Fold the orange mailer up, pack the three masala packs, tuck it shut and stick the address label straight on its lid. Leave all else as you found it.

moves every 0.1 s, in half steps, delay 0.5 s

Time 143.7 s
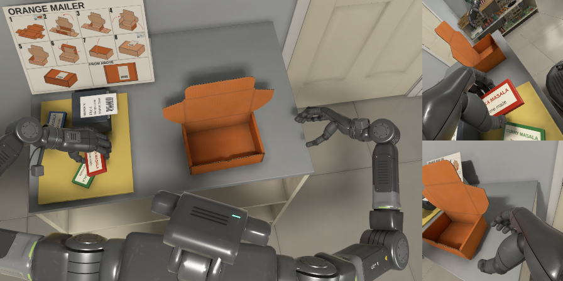C565 R574771381424562479473500596070t515504624i521590625m504589625r487590622l472592608e612758293 L424775361515599499403515480050t515488624i521423625m504423625r487423621l472410609e360715293

L637500526499500504500
L636502530499500504500
L635502533500500506500
L635502533
L635502534501500504500
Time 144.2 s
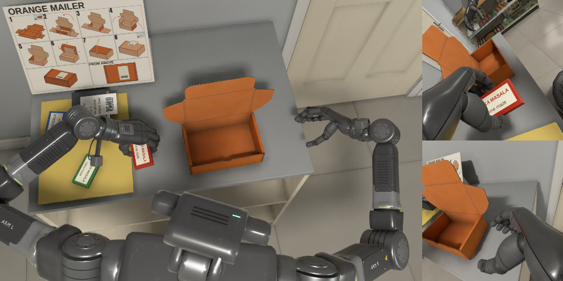C565 R574771381424562479474500596070t515504624i521590625m504589625r487590622l472592608e612758293 L458774366510600498402509480050t515488624i521423625m504423625r487423621l472410609e372735314

L635504533499500504500
L631506534499500504500
L619520536499500504500
L601530534501500504500
L559524522
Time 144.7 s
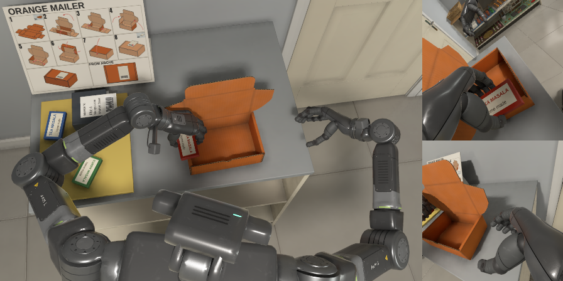C565 R574772381424562479473500596070t515504624i521590625m504589625r487590622l472592608e612758293 L490775374505600497402504480050t515488624i521423625m504423625r487423621l472410609e398746337

hold
Lt499485498i501509499
hold
hold
hold
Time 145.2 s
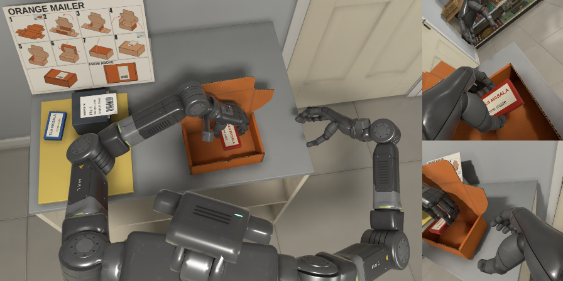C565 R574772381424562479474500596070t515504624i521590625m504589625r487590622l472592608e612758293 L521779383501600496402500481050t515488624i520423625m504423625r487423621l472410609e428746350

hold
L496498499
hold
hold
hold
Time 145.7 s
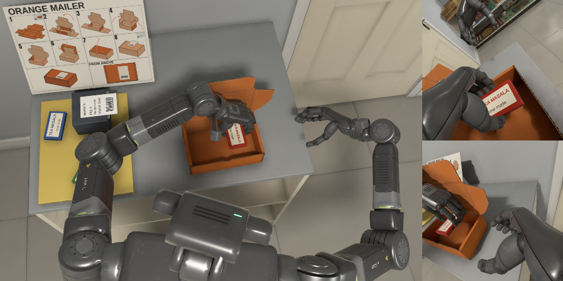C565 R574772381424562479474500596070t515504624i521590625m504589625r487590622l472592608e612758293 L524780384501600497402500480050t514489624i521423625m504423625r487423621l472410609e431747350

L497502499
L497526499t501484499i499508499r500501501e497506497
L497550497
L497568497
L497570499
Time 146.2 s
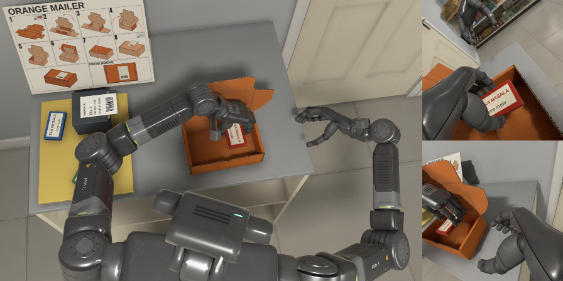C565 R574772381424562479474500596070t515504624i521590625m504589625r487590622l472592608e612758293 L523780385501600497402500480050t514489624i522424625m504423625r487423621l472410609e431747350

L497570499t501485498r500503499
L497566499
L499552496
L499534498
L499516498
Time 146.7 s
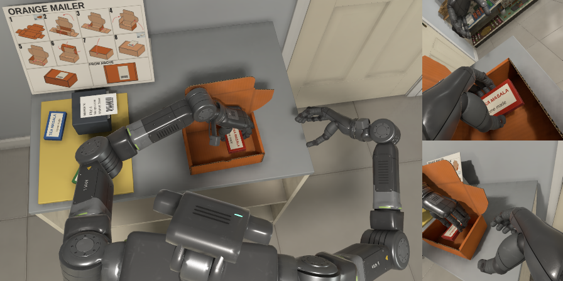C565 R574772381424562479474500596070t515504624i521590625m504589625r487590622l472592608e612758293 L523790385501600496402500480050t515488624i521423625m504423625r487423622l472410609e430750349

hold
hold
Lr500501500
hold
L497496499t500492499i500504499m500503499
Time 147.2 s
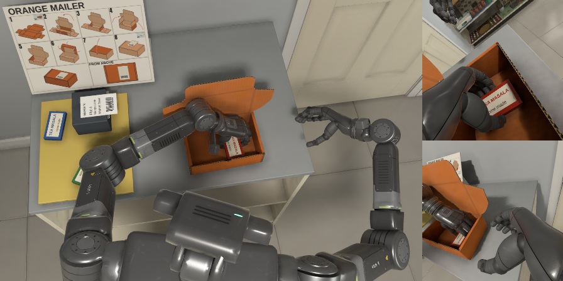C565 R574772381424562479474500596070t515504624i521590625m504589625r487590622l472592608e612758293 L523803385501600496402500481050t515488624i521423625m504423625r487424621l472410609e431755345

L497494499t500501500i500501500m500501500r500501500
Li500499500m500499500r500499500l500499500
L497492499t500501500i500498500m500498500r500498500l500498499
Lt500501500i500497500m500497500r500497500l500497499
L499492498t500502500i500497500m500497500r500496500l500496499
L490470495t500507500i500490500m500490500r500489500l500493497
L471430489i500490500m500490500r500489500l500493497
L459392487t500503500l500495498
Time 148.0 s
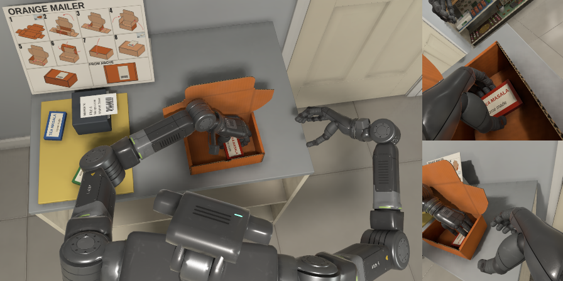C565 R574772381424562479474500596070t515504624i521590625m504589625r487590622l472592608e612758293 L523803385501600497402500480053t515491624i521423625m504423625r487424622l472409609e431756345

L464374487l499498499
L456384484500502500500l500502501e457450517
L426414478498508501500l500503501
L394452470498512501500l500503502
L373478465498516501500l500504501
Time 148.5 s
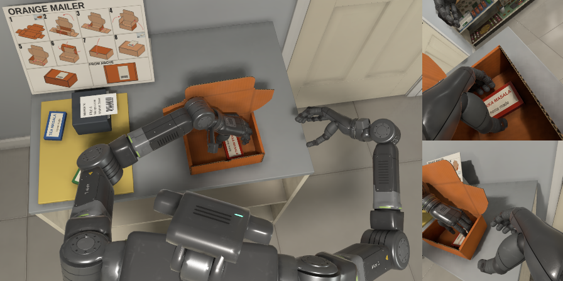C565 R574772381424562479474500596070t515504624i521590625m504589625r487590622l472592608e612758293 L521797384501600497402500480068t515496624i521413626m504413625r487413622l473405607e429754346

L366494463500516500500
L367500460498516501500
L368502462498516501500
L368500462498518501500
L367502467498518501500l499496499
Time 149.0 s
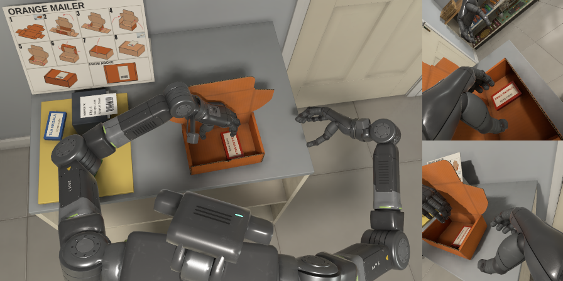C565 R574772381424562479474500596070t515504624i521590625m504589625r487590622l472592608e612758293 L507774379501600497401500484071t515496624i521410625m504410625r487410622l472405607e414745347

L367502471498520501500
L364506476498520501500
L364506481500522500500
L364506481500522500500e442454432
L364506483500522500500e450450437
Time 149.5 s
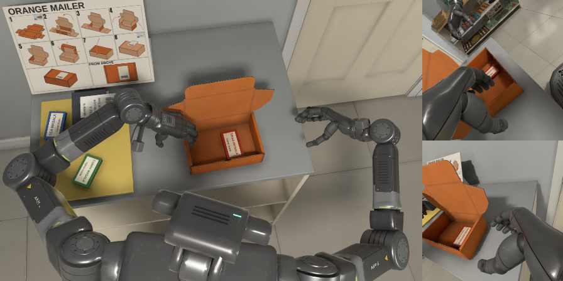C565 R574772381424562479474500596070t515504624i521590625m504589625r487590622l472592608e612758293 L472774370500600497400500499071t515496624i521410625m504410625r487410622l473412609e384741328

L365506485498522501500
L365506485498522501500
L374514486498520501500
L386534485499518503500
L419538488501514502500
